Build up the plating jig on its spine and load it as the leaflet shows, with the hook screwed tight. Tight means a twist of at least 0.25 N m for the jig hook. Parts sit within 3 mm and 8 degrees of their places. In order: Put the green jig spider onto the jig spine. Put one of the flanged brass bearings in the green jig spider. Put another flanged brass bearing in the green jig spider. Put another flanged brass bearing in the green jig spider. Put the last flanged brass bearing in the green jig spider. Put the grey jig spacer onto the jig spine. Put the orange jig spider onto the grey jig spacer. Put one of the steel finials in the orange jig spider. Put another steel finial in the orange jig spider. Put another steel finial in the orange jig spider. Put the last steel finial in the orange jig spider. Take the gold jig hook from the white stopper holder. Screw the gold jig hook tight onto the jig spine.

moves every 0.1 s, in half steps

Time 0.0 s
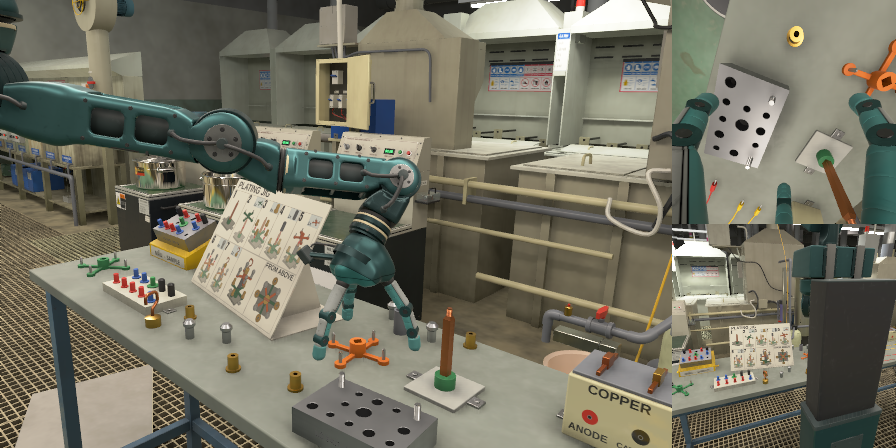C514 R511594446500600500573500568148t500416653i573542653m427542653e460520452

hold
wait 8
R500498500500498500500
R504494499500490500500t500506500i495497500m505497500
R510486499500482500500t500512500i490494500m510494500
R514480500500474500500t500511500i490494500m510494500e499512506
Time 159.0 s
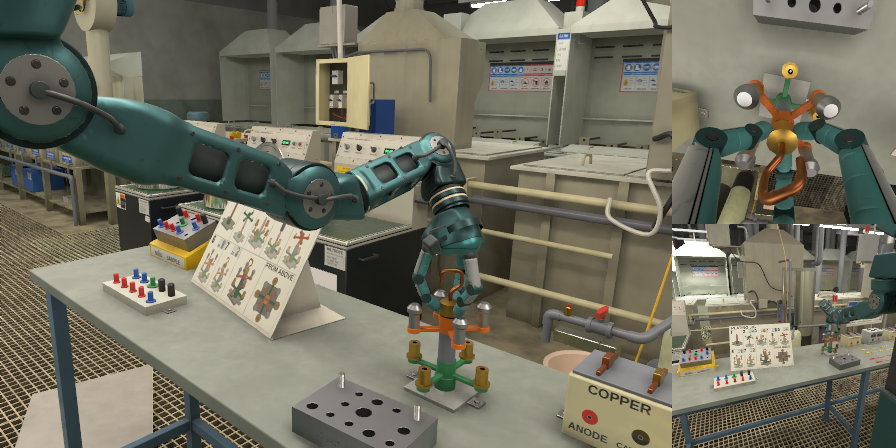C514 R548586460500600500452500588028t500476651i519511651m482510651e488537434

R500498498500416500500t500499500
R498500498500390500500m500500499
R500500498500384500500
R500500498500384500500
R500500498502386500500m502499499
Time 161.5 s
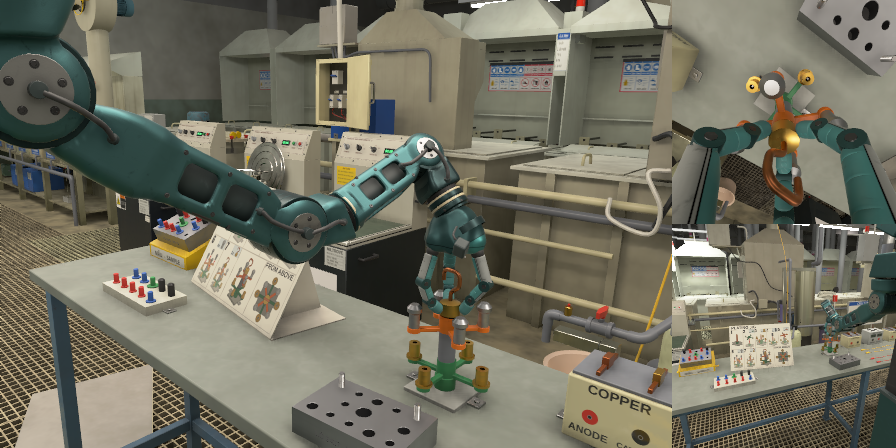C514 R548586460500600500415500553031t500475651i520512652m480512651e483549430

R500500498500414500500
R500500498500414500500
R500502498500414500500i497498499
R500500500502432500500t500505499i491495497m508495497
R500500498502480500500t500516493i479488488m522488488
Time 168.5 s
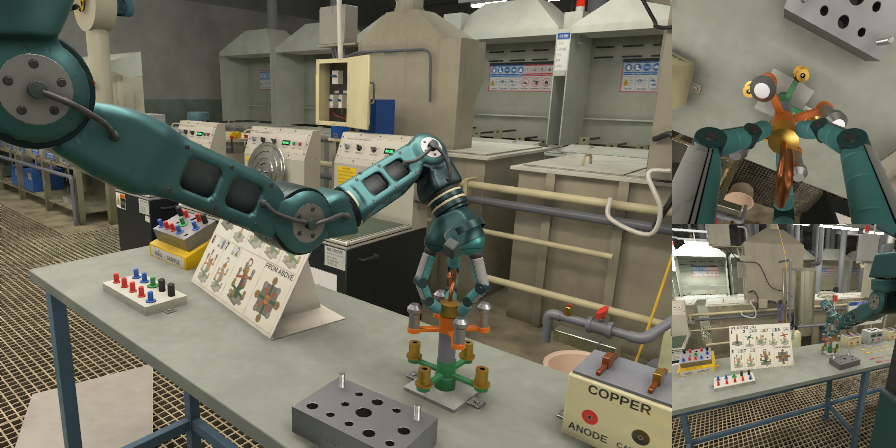C514 R548586459500600501422500563031t500476651i521512651m480511651e484546431

R500500498500386500500
R500502498500386500500
R500500498500396498500t500501500i496498499m503498499
R500500498500448498500t500512495i482490491m517490491
R500500498502510500500t500522489i470483481m529483481
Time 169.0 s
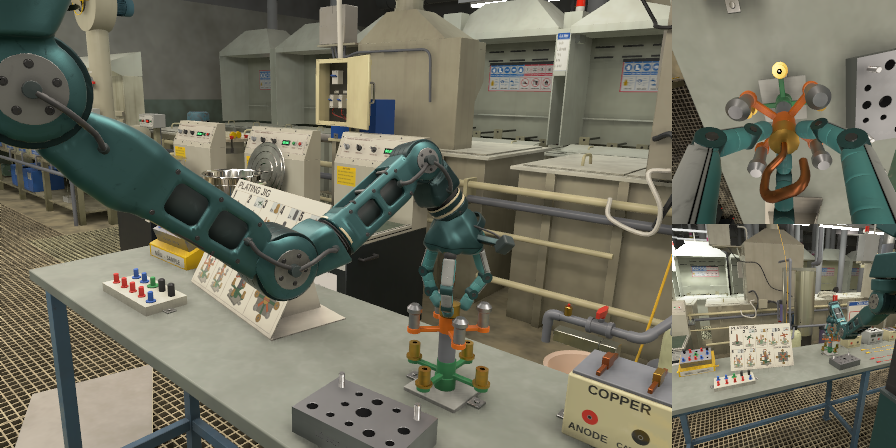C514 R548586459500600500402500482029t500477650i519511651m480511651e481557423

R500500500500564502500t500524487i468482477m533481477
R500498500500598500500t500522489i471483480m531482479
R500498502500612498500t500520489i472484481m529483480
R500498502500614498500t500519490i473485482m528484481
R502496502500610500500t500518491i474485484m527484483
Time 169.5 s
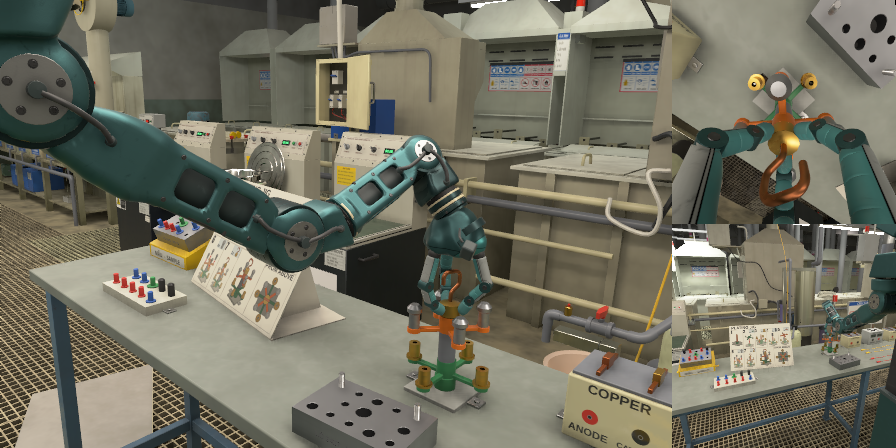C514 R548586459500600501419500558026t500479650i518511650m481511651e484548430

R502498502498604500500t500516492i477487486m524486485
R502496500498562500500t500507497i489494495m512493495
R502496500500506498500t500499500i499500500m500500501
R502498500500450500500i501500500m499500500
R500500500500410500500
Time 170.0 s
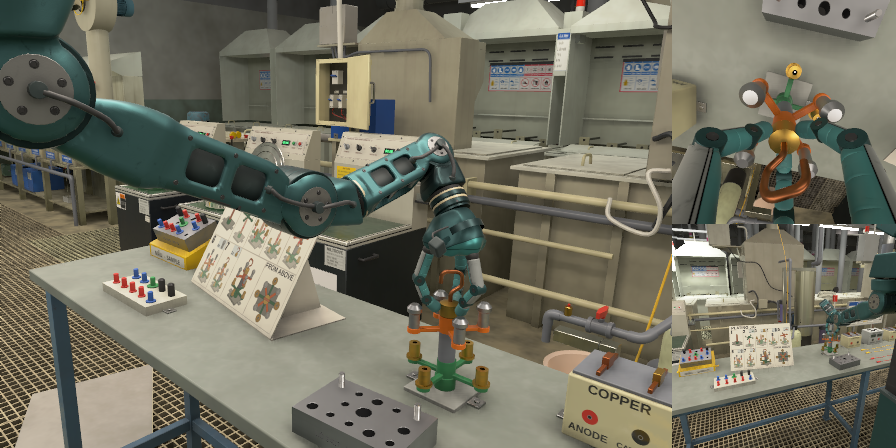C514 R548586459500600500441500580030t500477651i521512651m480512652e487541433

R500500500500390500500
R500500498500384500500i498499499
R498500498500384500500
R500500498500388498500t500496502i502501501m498501501
R500500498500430498500t500504499i492495497m508495497
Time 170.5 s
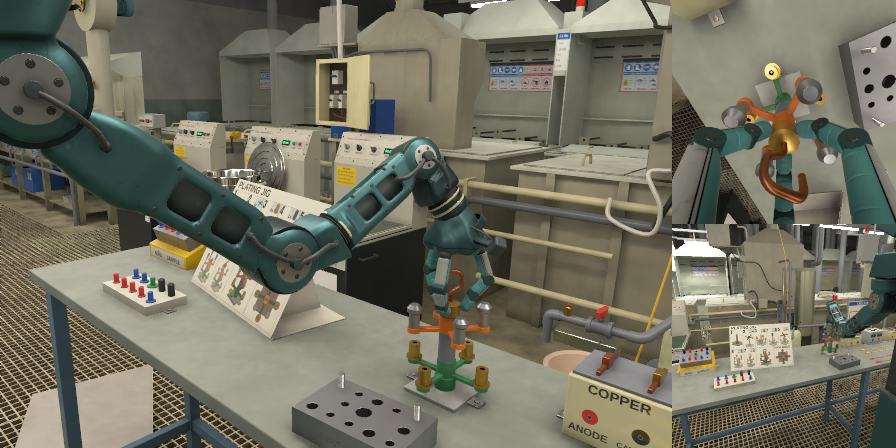C514 R548586459500600500400500492032t500476651i521512651m479512651e481556424

R500500498500492500500t500516493i479488488m522487488
R498502500500550502500t500526486i468481477m533481477
R500500500500590500500t500520490i473484482m529484481
R500498500500610500500t500513494i480489489m520488489
R500498500500616500500t500514494i478488488m522488488
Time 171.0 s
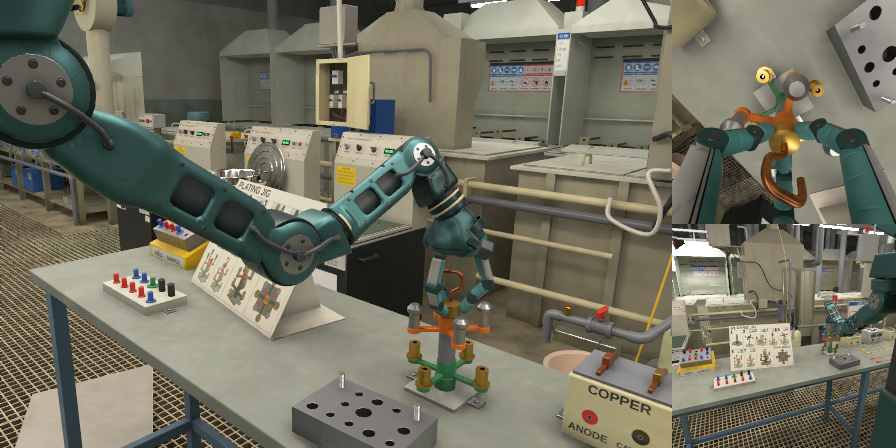C514 R548586459500600501406500535026t500479650i519511650m481511650e482552428

R500498500498612500500t500516492i476486485m524486485
R500498500498606500500t500519491i473485483m527485483
R500498500498576500500t500511495i484491492m516491492
R500498500500520500500t500501500i498499500m501499500
R500498500500464500500t500499500i501500500m499500500
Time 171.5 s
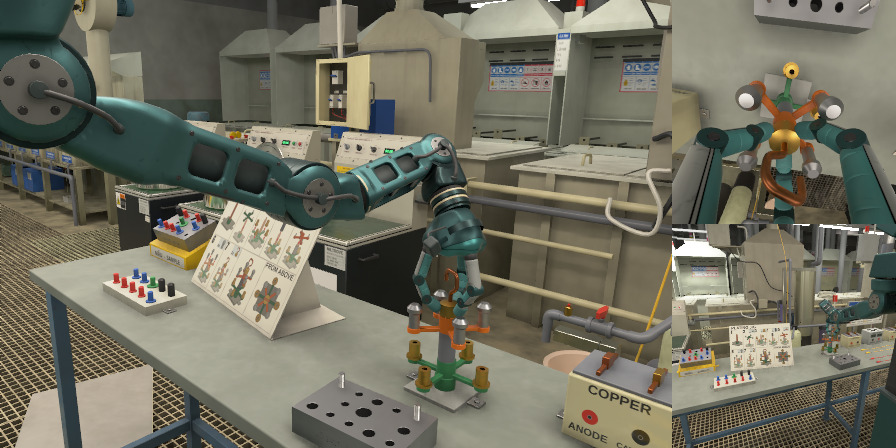C514 R548586459500600500453500588028t500478650i519511651m481511651e488537434

R500498500500418500500
R500500500500394502500
R500500498500386500500
R500500498500386500500
R498500498500384500500
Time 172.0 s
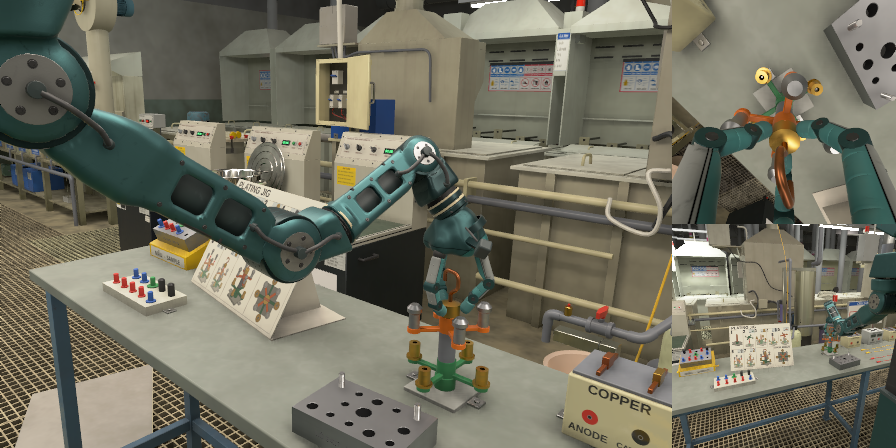C514 R548586459499600500402499518031t500477651i521512651m479512651e482554427

R500500498500414498500t500505499i491495497m509495497
R500500498502472498500t500516493i478487488m522487488
R500500500502534500500t500521490i472484483m529483482
R500500500500580502500t500519490i475485484m527484482
R500498502500606500500t500514494i482490490m520488489
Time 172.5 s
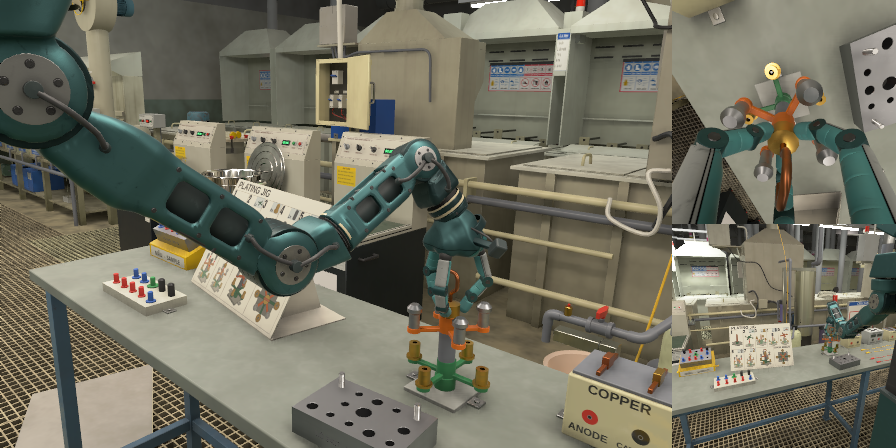C514 R548586459499600500400499509026t500478650i518510650m481511651e482555425

R502498502500616500500t500515493i481489489m521487487
R502498500498614500500t500517492i479488487m523486486
R502498500498608500500t500518491i477487486m525485484
R502498500498590498500t500513494i483490491m518489490
R502498500498538498500t500504499i495497498m505497498
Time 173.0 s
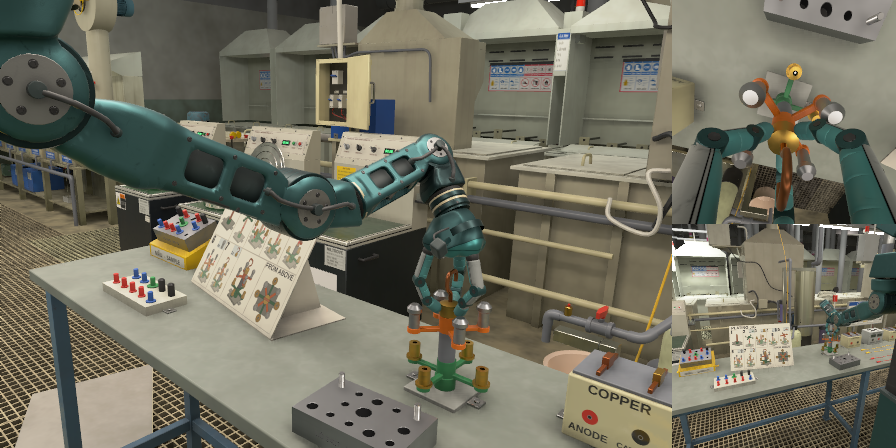C514 R548586459500600501450500587026t500478650i518511650m481511651e488538434

R502498498498482500500t500499500i501500500m499500500
R502498500500432502500t500499500m499501500
R502500500500400502500
R500500498500386500500
R498500498500384498500t500501499
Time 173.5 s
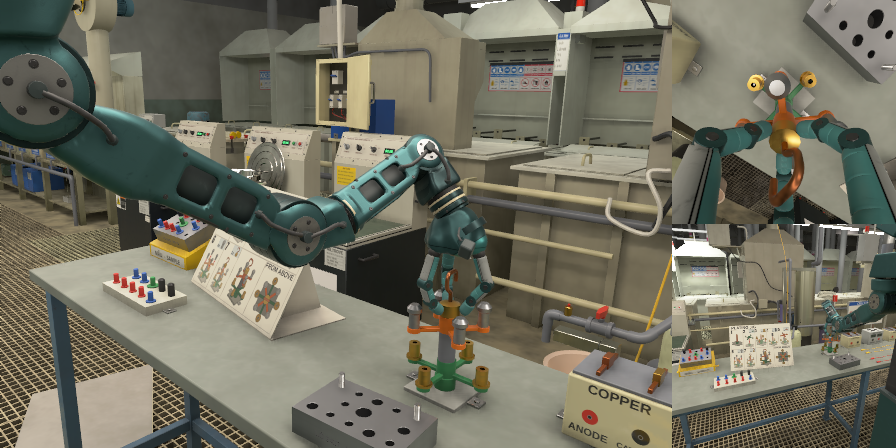C514 R548586459499600500410499544031t500476651i521512651m479512651e483550429

R498500498500384498500
R500500498500400500500t500503499i495497498m505497498
R502500498500454500500t500514495i482489491m519489491
R502500500502516500500t500524488i471483481m530483480
R500500500502570500500t500525487i469482479m533481477
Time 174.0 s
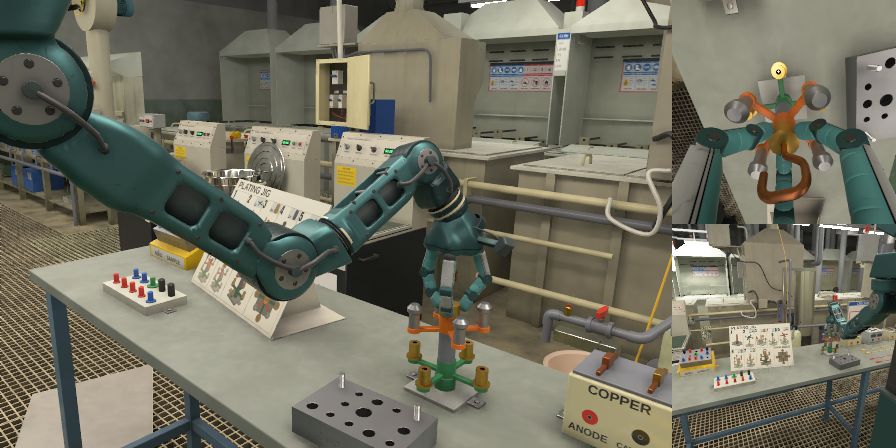C514 R548586459500600500401500489027t500479650i518510650m481511651e481557423

R500498502500600500500t500523488i472484481m531482479
R500498502500614500500t500521490i474485483m529483481
R500498502500616500500t500519490i475486484m527484482
R502498502498610500500t500519491i476486485m526485483
R502498502498602502500t500518491i477487486m525485484
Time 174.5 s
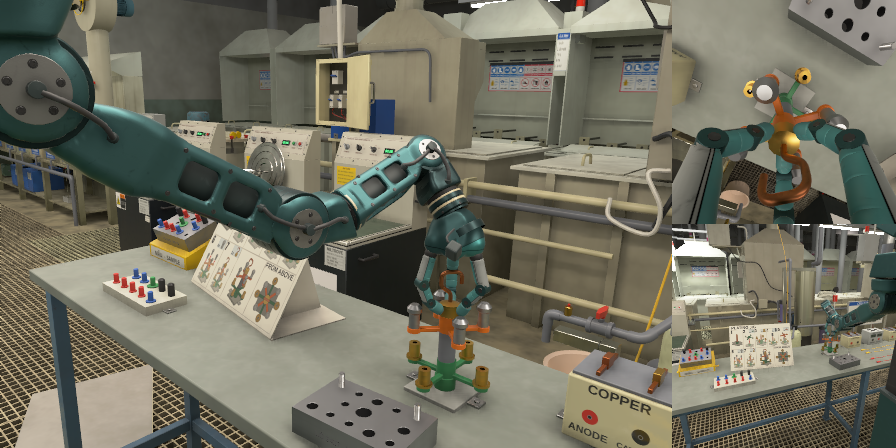C514 R548587459500600501433500574026t500479650i518510650m481511651e485544432

R502496502500570500500
R502496500500532500500t500517492i478487487
Rm524485485
hold
R502498500500498500500t500514493i481489489m521487488
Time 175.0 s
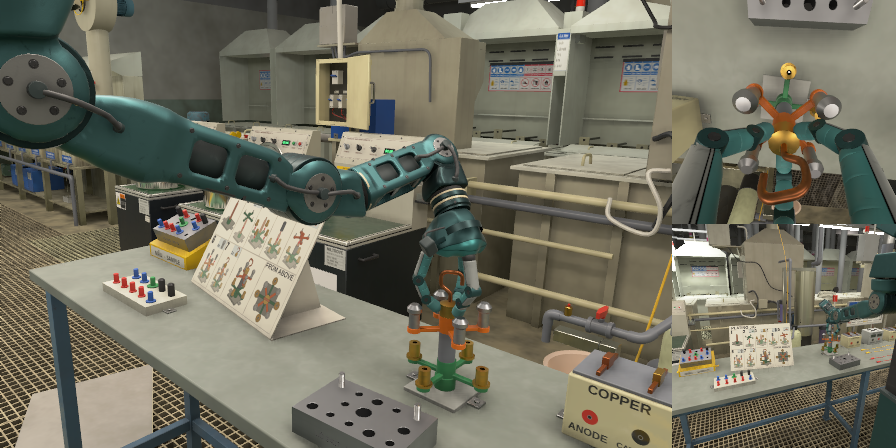C514 R548587459500600500459500591026t500479650i518510650m481511651e489535435

R502498500500486500500t500506498i492495497m509494496
R502498502500470500500t500499500i500500501m500500501
R502498502500448500500t500499500i501500500m499500500
R502500500500428500500
R502502500500416500500m500500499
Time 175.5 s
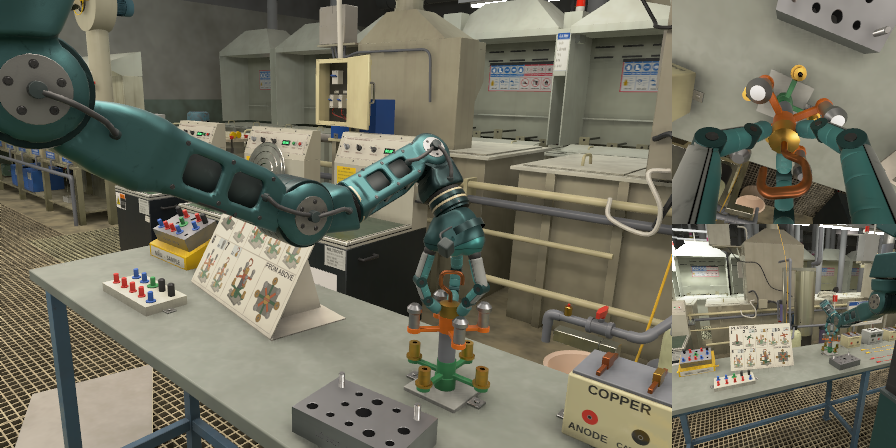C514 R548586459500600500430500571031t500476651i521512652m479512652e485544432

R500500498500414500500
R500500498500414500500
R500500498500414500500i497498498
R500500498502414500500t500501499i497498498
R500500500502416500500t500499501i498499500
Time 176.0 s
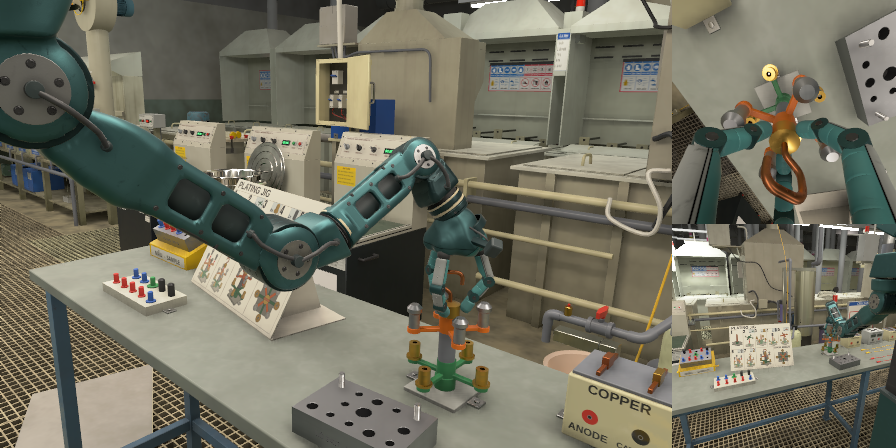C514 R548586459500600500400500501031t500476650i521512651m479512651e481556425

R500500500500456500500t500510496i485491493m515491493
R500500500500506500500t500520491i473484484m527484484
R500500500500558500500t500524487i468481477m532481478
R502498500500594500500t500519490i474485483m526485483
R502498500500612500500t500514494i480488489m520489489
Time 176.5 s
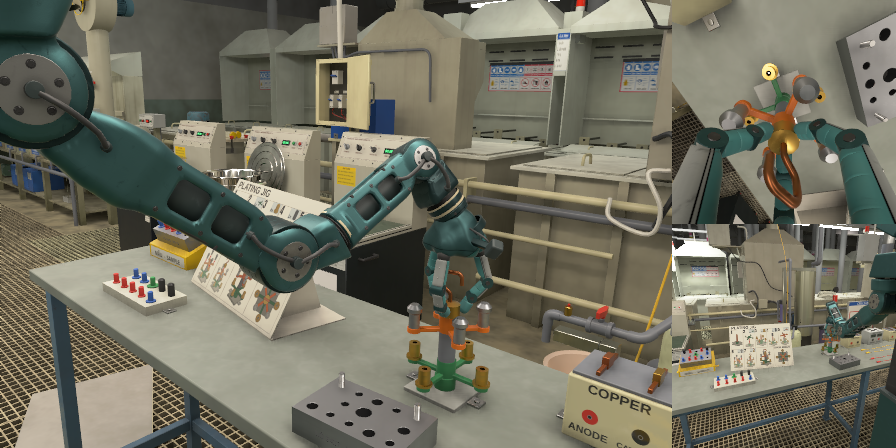C514 R548587459499600500401499517026t500479650i518511650m482511650e482554426

R502498500500616498500t500516493i478487487m521488488
R502498500498610498500t500518491i476486485m524486485
R502498500498602500500
R502498500498572500500t500510496i486492493m514492493
R502498498498520500500t500501500i498499500m501499500
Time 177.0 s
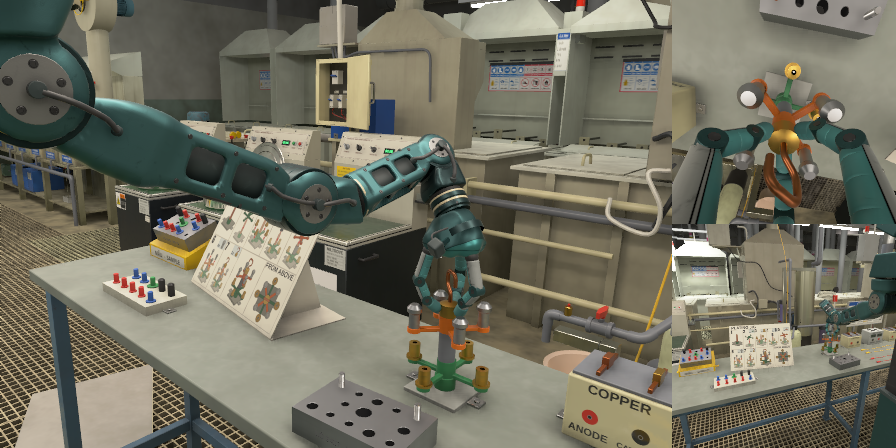C514 R548587459500600500452500588027t500478650i519511651m481511651e488537434

R502498500500466500500t500499500i501500500m499500500
R500500500500420500500t500499500m499501500
R500500498500394500500
R500500498500386500500t500501499i499499499
R500500498500386500500
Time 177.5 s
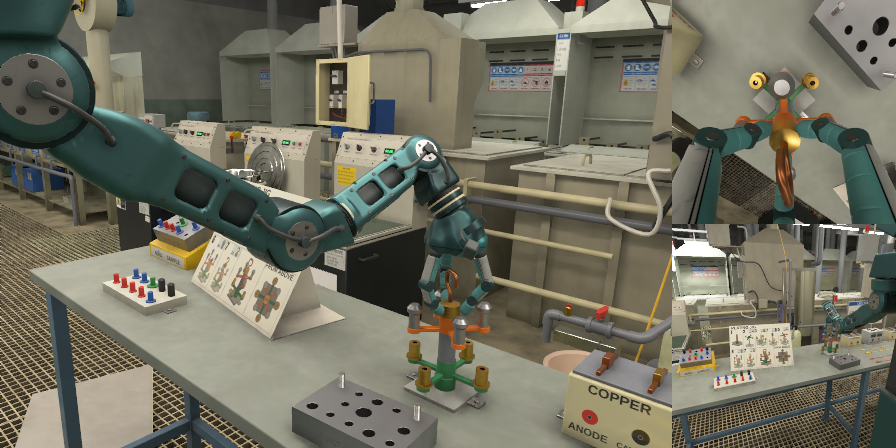C514 R548586459499600500408499538032t500476651i521512651m479512651e483551429

R500500498500384500500i498499499
R500500498500414498500t500500501m502499500
R500500498500474498500t500511496i484491492m516491492
R500502500500534500500t500521490i472484483m528484483
R500500500500580502500t500516493i478487488m523487487
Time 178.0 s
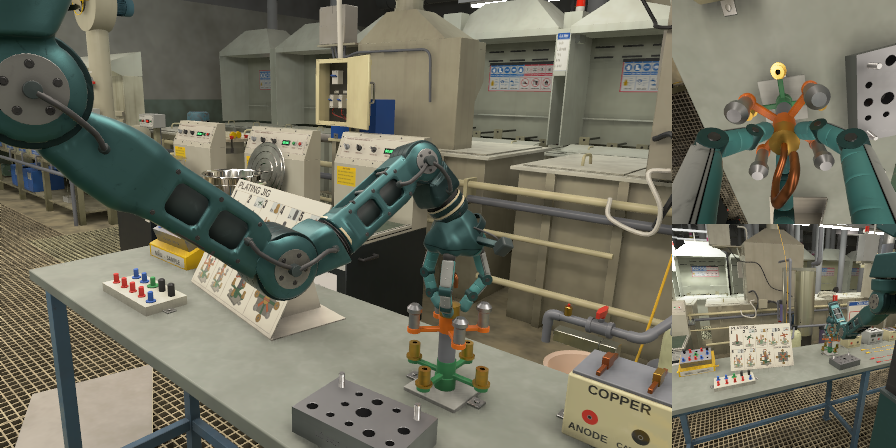C514 R548587459500600500400500492027t500479650i519511650m481511651e481556424

R500498502502606500500t500513494i481489490m521488488
R500498502500616500500t500515493i479488488m523487486
R500498502498614500500t500516492i477487486m525486485
R502498502498606500500t500518491i475486484m527485483
R502498502498590500500t500514494i481489490m520488489
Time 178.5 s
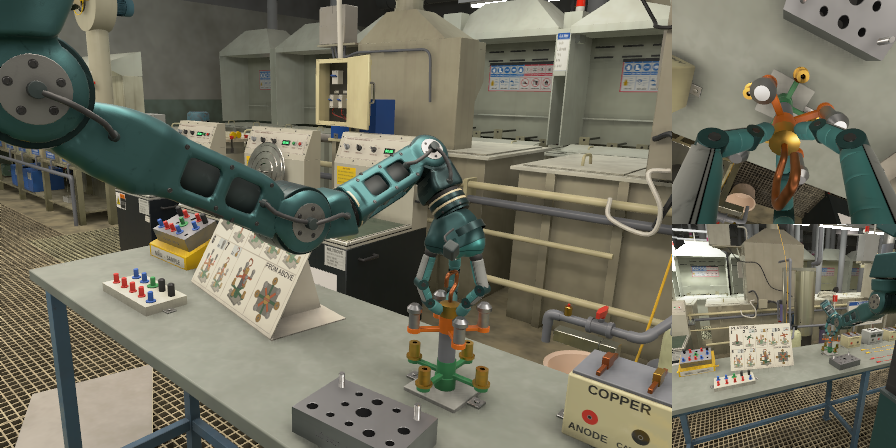C514 R548587459500600500437500578026t500479650i518511650m481511651e486542433

R502496502500542500500t500505498i493496497m507496497
R502496502500490500500t500499500i501500500m499500500
R502498502500446500500t500499500m499501500
R502498502500420500500
R500500500500410500500
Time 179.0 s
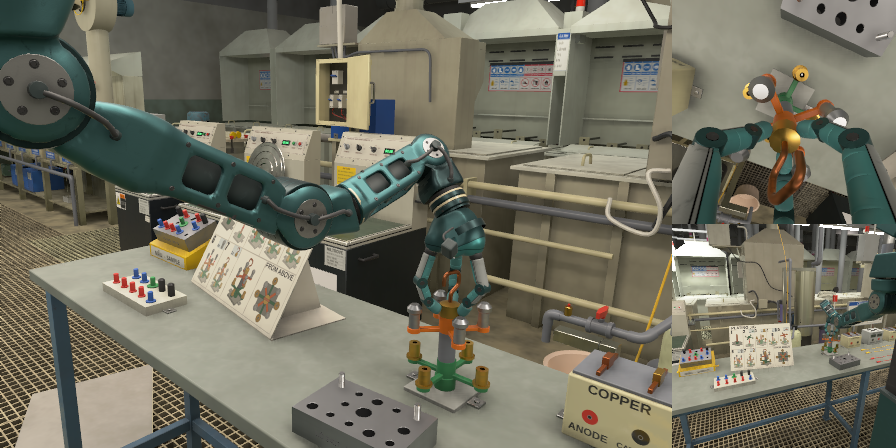C514 R548586460500600500427500568031t500476651i521512651m480512651e485545432

R500500498500408498500
R498500498500408500500
R500500498500408500500i497498499
R500502498500408500500t500502499
R500500500500414500500t500501500i496498499m504498499
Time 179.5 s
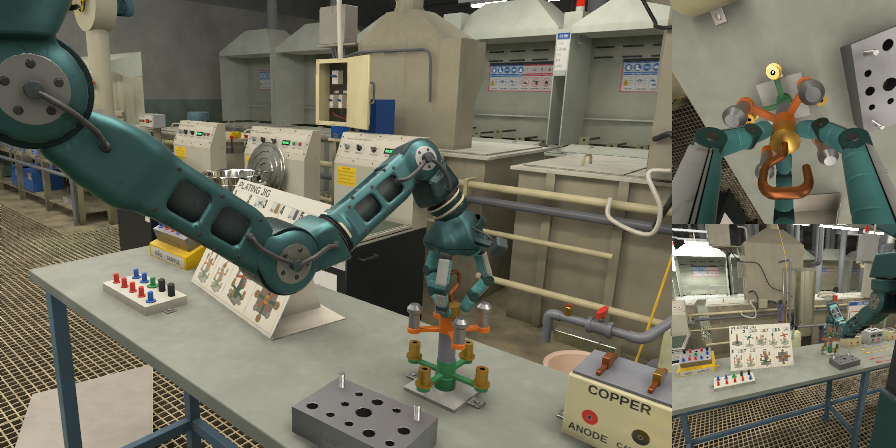C514 R548586459500600500400500491031t500477651i521512651m479512651e481556424

R500500500502448500500t500512495i483490492m518490491
Rt500522489i472484482m529483481
Rt500525486i468481477m531482477
R502498500500502500500t500524487i469482478m530482478
Rm530483479
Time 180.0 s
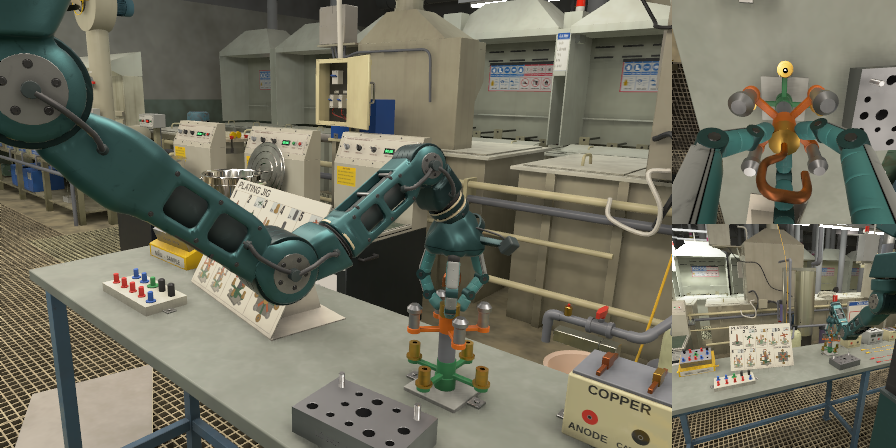C514 R548587459500600500405500469026t500479650i519511650m482510650e482558421

hold
R502496498500502500500
R502496498500516498500
R502496500500532498500
R502496500500540500500
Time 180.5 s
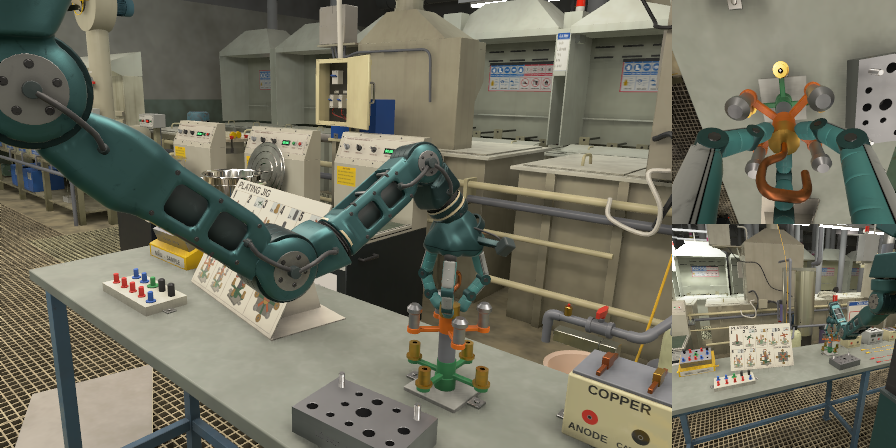C514 R548587459500600500401500483026t500479650i519511650m482510650e481557423

R502496500500542500500
R502496500500542498500
R502496498500542498500
R502496498500542498500
R502496498500542500500
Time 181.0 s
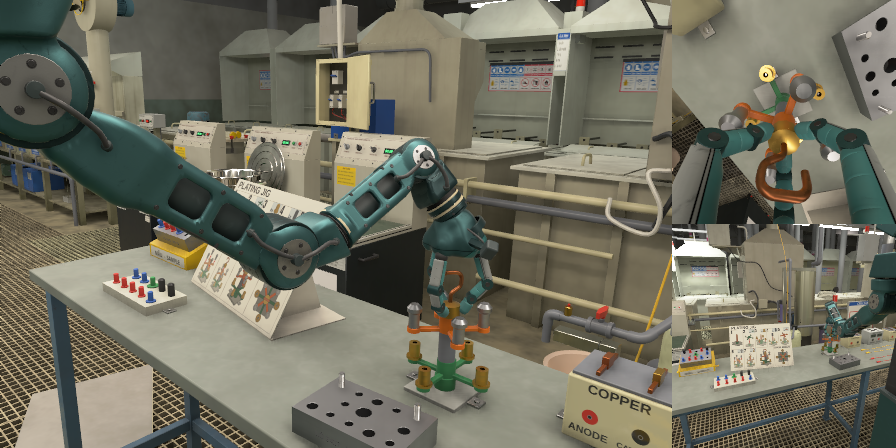C514 R548587459500600500402500519026t500479650i519511650m482510650e481555426

R502496500500542500500
R502496500500542498500
R502496498500542498500
R502496498500542500500
R502496498500542500500
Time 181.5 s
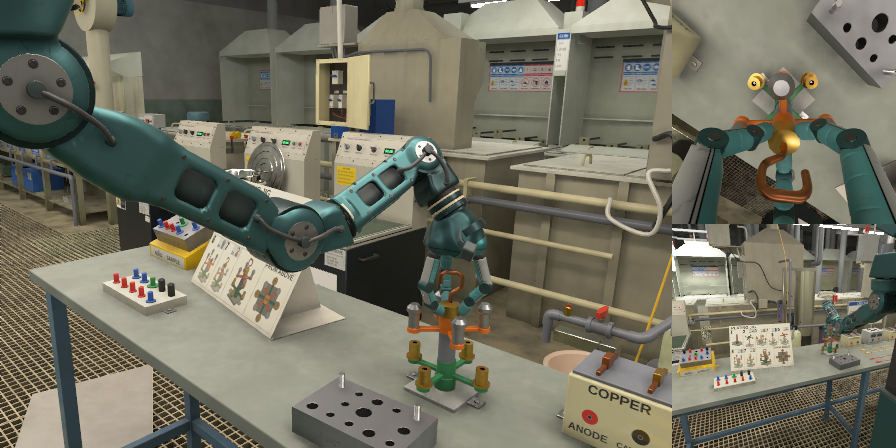C514 R548587459500600500415499552026t500479650i519511650m482510650e483550429

R502496498498540498500
R502496498498528498500
hold
R502496498500506500500
hold
Rt500519491i477486486m523487486
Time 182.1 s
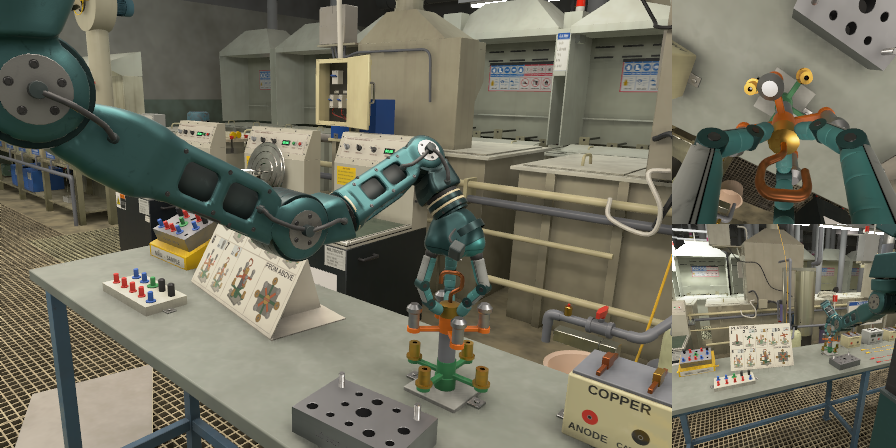C514 R548587460500600500423500564026t500478650i519511650m482510650e484546431

Rt500507497i492495496m508495496
Rt500499500i501500500m499500500
Rt500499500
Rt500499500i501500500m499501500
Rt500499500
hold
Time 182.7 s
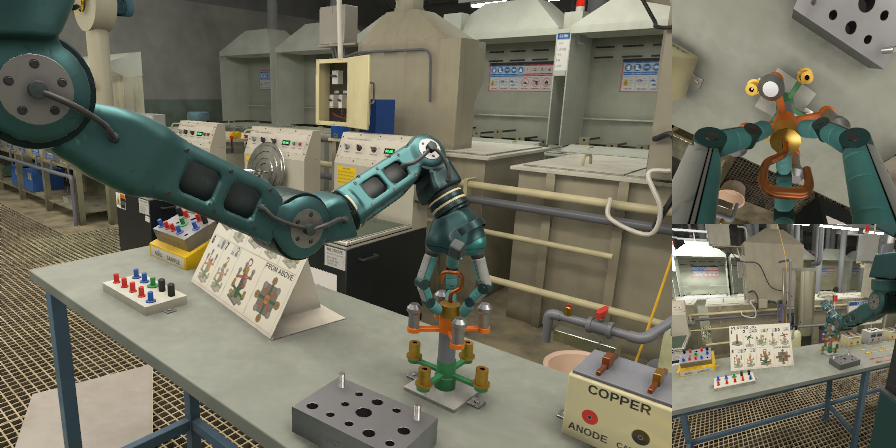C514 R548586459500600500424500565033t500476651i522513651m479512651e485546431

Ri499499499
R500498500
R500486500
R500470500m501499499
R500448500i498499499
R498434500t500498500i501501500m498501500
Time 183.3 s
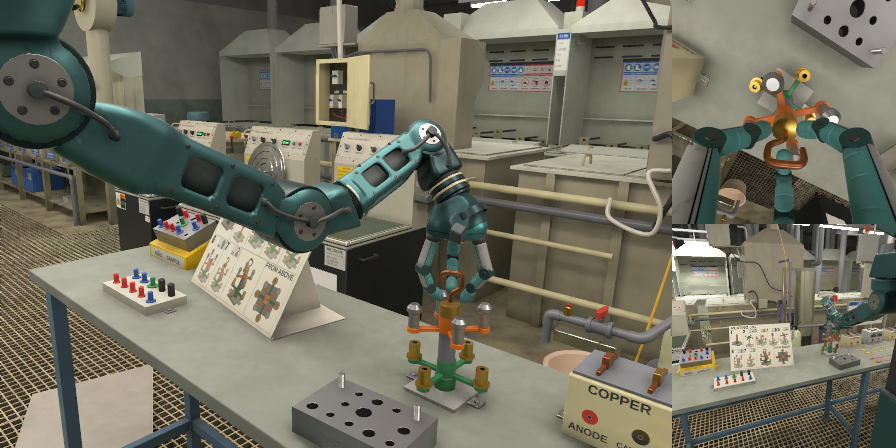C514 R548578459501600500424500565031t500476651i521512650m480512650e485544432

R498422500t500491501i507504501m491505501
R495420505500498502500t500491501i508505502m491505502
R484432526500492502500t500493501i507504502m493504502
R469452548500486500500m496502501
R455468567500482500500
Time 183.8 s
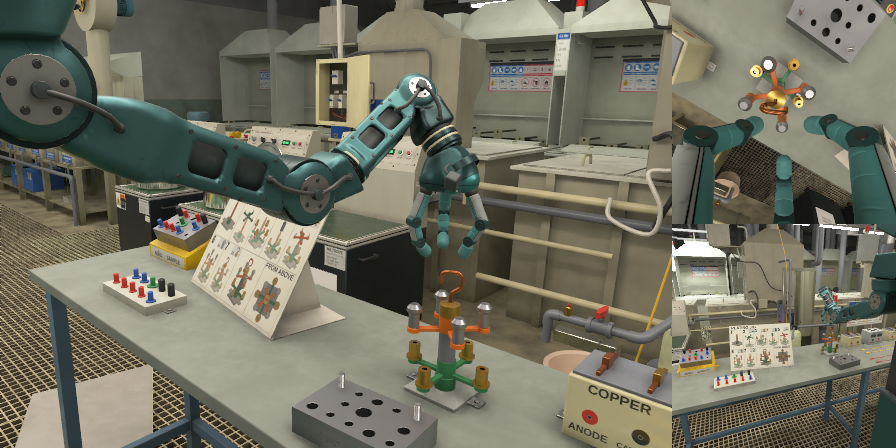C514 R544562466500600500420500560051t500466652i529517652m471517652e486536437

R446478574500480500500t500499500i501501500
R449486568500482500500
R454492557500486500500
R464494542500490502500
R476496529500492500500
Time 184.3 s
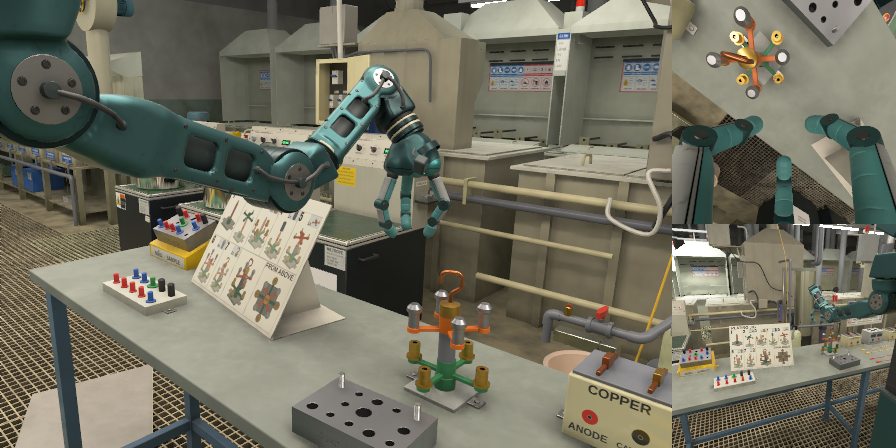C514 R532559481500600500413500549053t500465652i530517652m470517652e479533446

R488498515
hold
hold
hold
hold
hold
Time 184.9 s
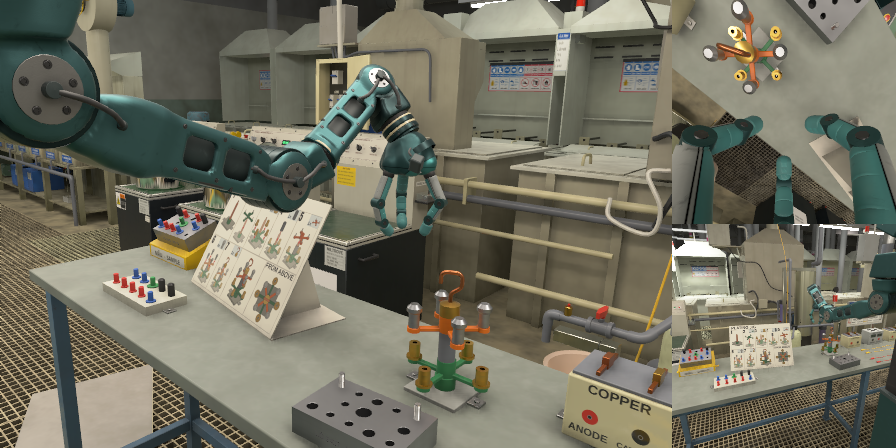C514 R531559482500600500412500548053t500465652i530517652m470517652e478533447

hold
hold
hold
hold
hold
